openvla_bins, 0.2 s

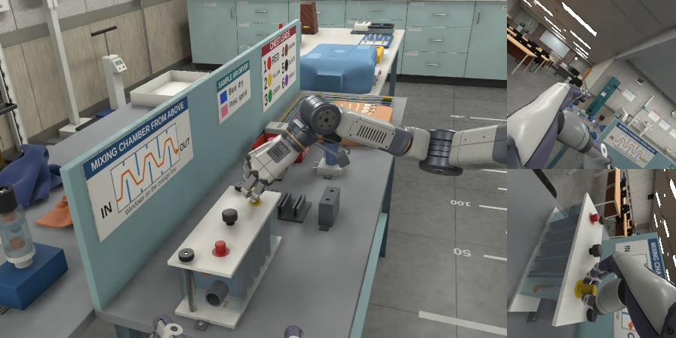R 5 53 1048, -39 62 68, -65 34 -68, 13, tips 14 32 124, 24 60 126, 6 59 125, -10 43 56, -22 42 51. L -19 142 403, -25 -40 88, 94 14 32, 96, tips 15 12 123, 21 -106 124, 4 -106 125, -13 -107 122, -28 -104 102. Base. Camera 674, -4 -89 -45

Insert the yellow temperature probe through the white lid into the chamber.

128 127 128 128 128 128 32 126 118 130 129 137 131 128 132 129 128 128 128 128 128 128 128 128 128 128 128 128 255 128 128 128 128 128 128 128 128 128 128 128 128 128 128 128 128 128 128
